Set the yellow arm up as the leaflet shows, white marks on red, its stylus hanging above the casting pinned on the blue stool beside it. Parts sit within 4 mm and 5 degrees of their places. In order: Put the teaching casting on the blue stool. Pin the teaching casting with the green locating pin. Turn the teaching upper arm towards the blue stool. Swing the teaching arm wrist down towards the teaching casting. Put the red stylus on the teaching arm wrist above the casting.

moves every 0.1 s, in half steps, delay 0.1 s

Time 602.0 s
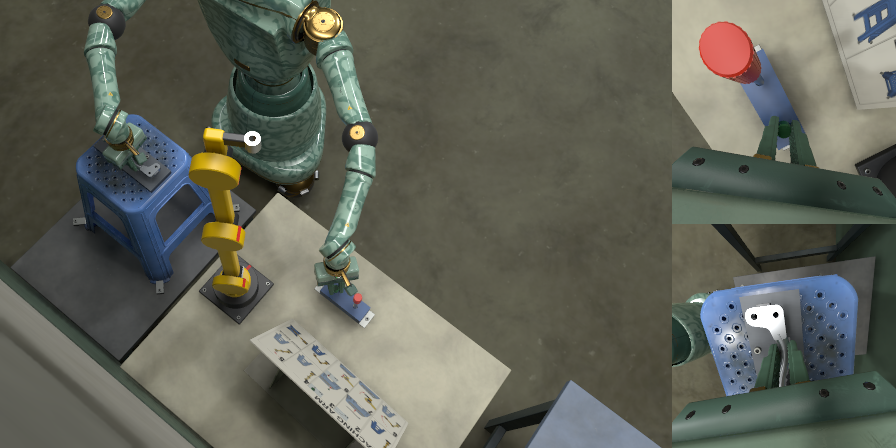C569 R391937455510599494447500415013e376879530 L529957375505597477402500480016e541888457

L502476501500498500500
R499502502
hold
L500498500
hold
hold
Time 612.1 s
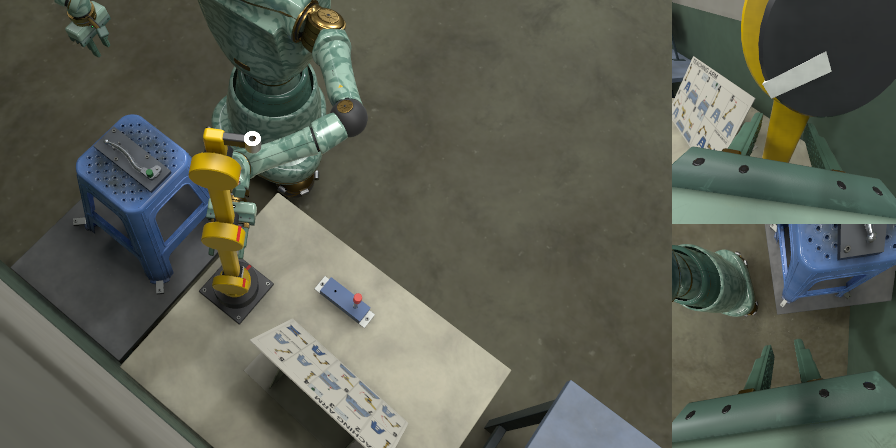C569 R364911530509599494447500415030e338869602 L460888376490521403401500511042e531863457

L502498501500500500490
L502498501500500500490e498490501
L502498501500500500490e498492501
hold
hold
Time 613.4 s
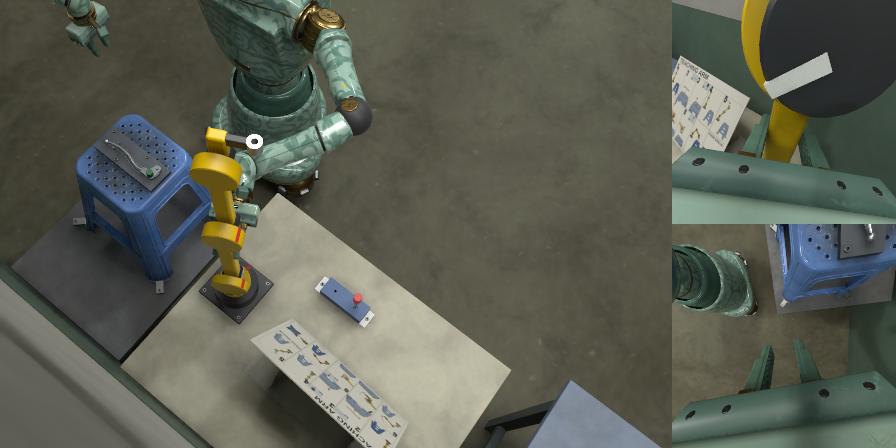C569 R364911530509599494447500415030e338869602 L459888376480521404402500521038e534863458

L500500500500534500500
L500500500500534500500
L500500500498532499500e534504512
L502500501498528499500
L502500501500522500500
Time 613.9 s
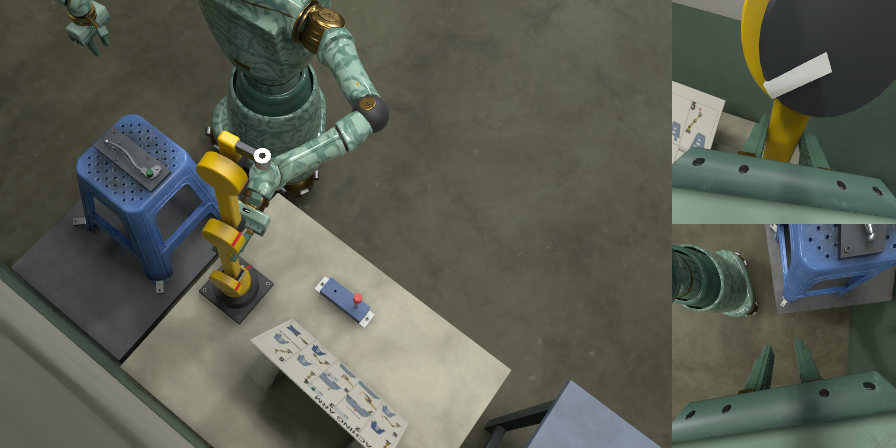C569 R364911531509599494447500415030e338869602 L458888376452521415413500549038e544865460

L502500499500518500500
L502500499498516499500
L502500501499514498500
L494500507494508492500
L483502514489502486500
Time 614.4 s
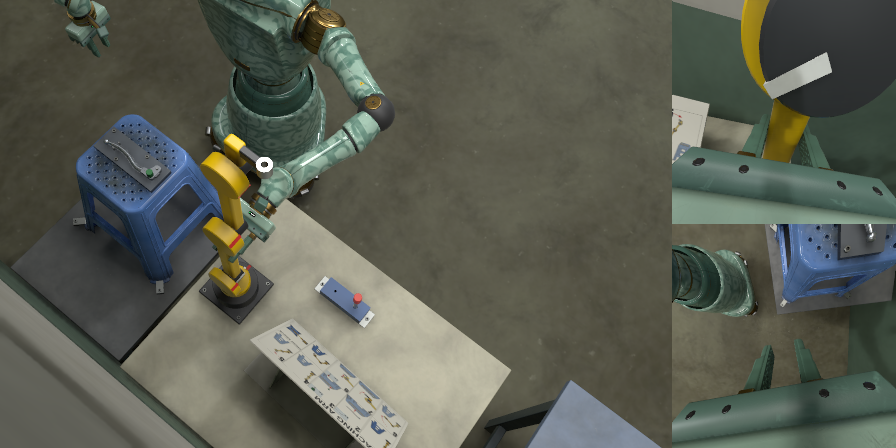C569 R364912530509599494447500415030e338869602 L457888377439521423422500562037e548865462

L475502522483500480500
L469504526482502478500
L469506526482502478500
L472508525483502478500
L472510523483502478500
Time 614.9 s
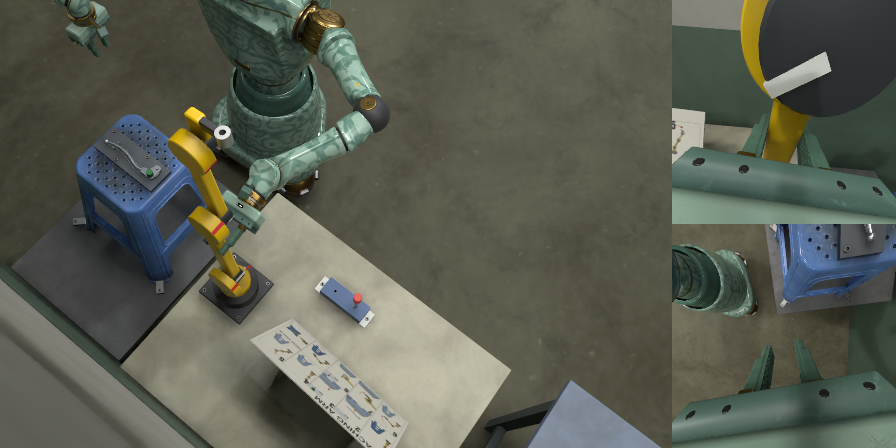C569 R364912530509599494447500415030e338869602 L451889381443520420422517560038e545864461

L472510523483502478500
L474512524485502479500
L474514524485502479500
L477514520487500481500
L482512518488500484500
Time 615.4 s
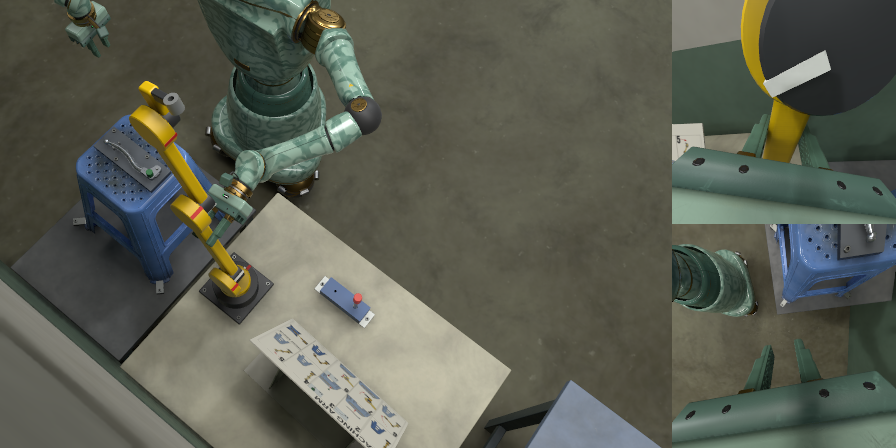C569 R364912530509599494447500415030e338869602 L444892387446518418427537557038e539864459

L490508512
L499502504497500495500
hold
hold
hold
L501502502499500498524
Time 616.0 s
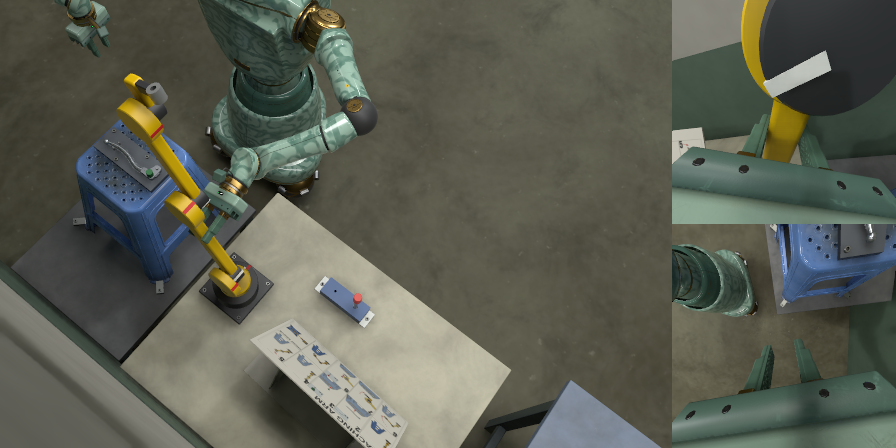C569 R364911530509599494447500415030e338869602 L442893389446518418429542556038e537863458

hold
hold
hold
L513496514
L532496541
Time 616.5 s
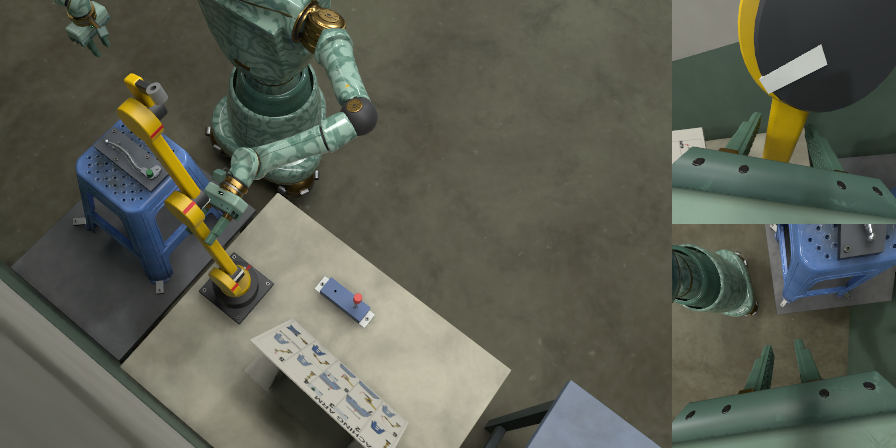C569 R364912530509599494447500415030e338869602 L442893389446518418429544556062e537864458

L536480561499500502500
L528452569499502504500
L511428568496502505500e537478521
L497412560496502505500e518466518
L488404555497502503500e504458516
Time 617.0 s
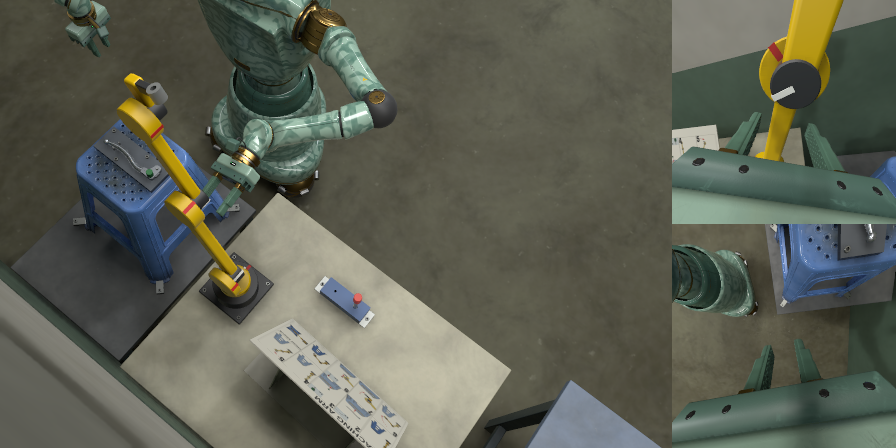C569 R364911530509599494447500415030e338869602 L449881406445515418429542556062e549862463

L484402554495502503500e495454515
L483402551495502503500e492456514
L483402551494502505500e491454516
L483402549496502505500e486464511
L480402548497502503500
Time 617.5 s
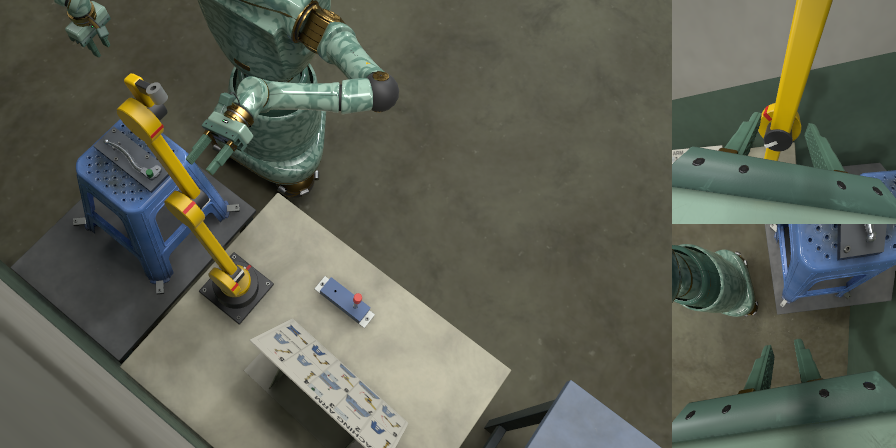C569 R364911530509599494447500415030e338869602 L444855420443510419428542555062e548850467

L476402545495502503500e477466508
L475400543494502505500e472466509
L474400540494504505500e469468507
L474400540e463468506
L472402538497502503500e457470504
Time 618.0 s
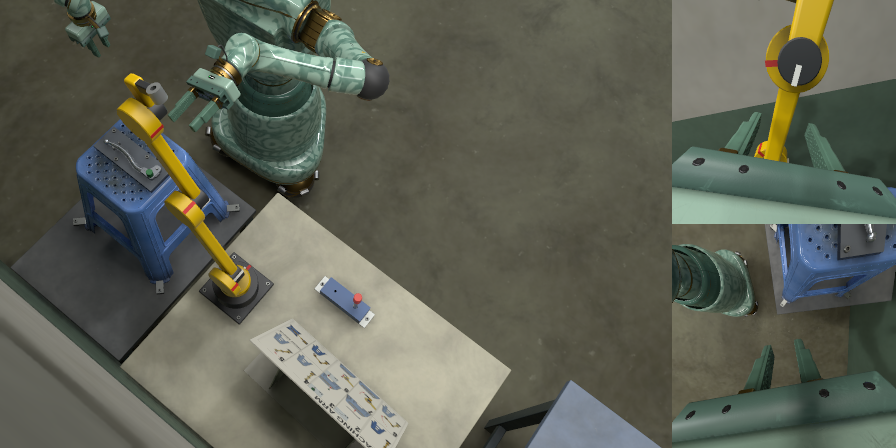C569 R364911530509599494447500415030e338869602 L437827432441505420429543556062e541840470

L469402535494502505500e452470507
L473412529494502505500
L478428525
L487452517497502503500
L496478507
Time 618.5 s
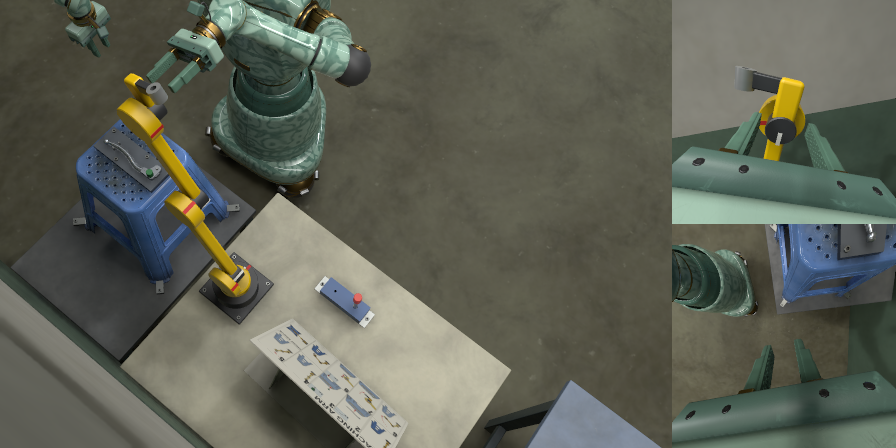C569 R364911530509599494447500415030e338869602 L429804440439501421428542555062e530832473

hold
L502500501
hold
hold
hold
hold
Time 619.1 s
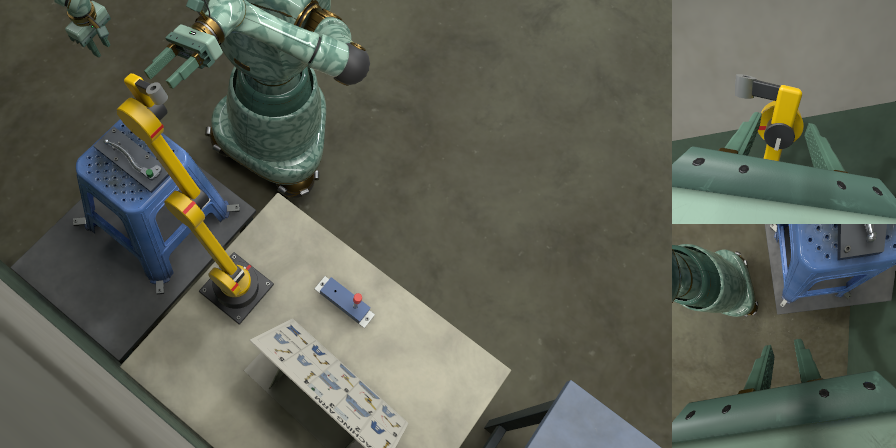C569 R364911530509599494447500415030e338869602 L429803440439500421428542555062e529831473

hold
hold
hold
L502500501
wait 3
L482498478
L463498456
L458500450
L464498458
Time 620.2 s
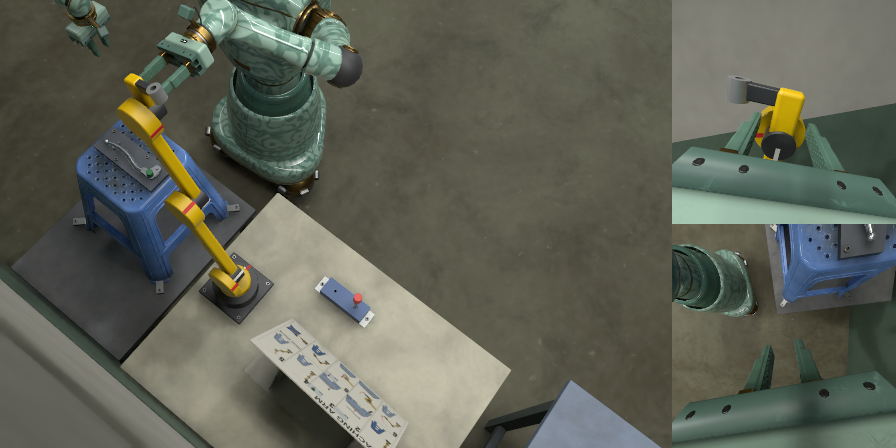C569 R364912530509599494447500415030e338869602 L424803433439500421428542555062e525832472

L482496478
L495498494
hold
L502498501500500500460
L500498500500500500460
